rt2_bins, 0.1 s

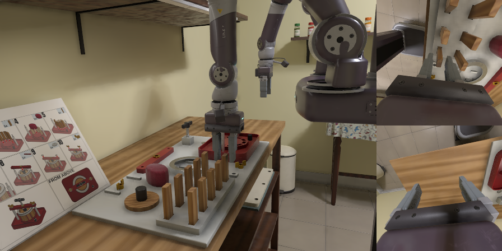R 324 -433 1029, 0 0 -100, 0 100 0, 94. L 314 221 948, 0 0 -100, 100 1 0, 31. Base. Camera 80 936 1222, 42 -88 -24, -91 -42 -5

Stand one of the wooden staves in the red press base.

0 128 128 128 128 128 128 0 128 128 127 128 128 128 170 128 128 128
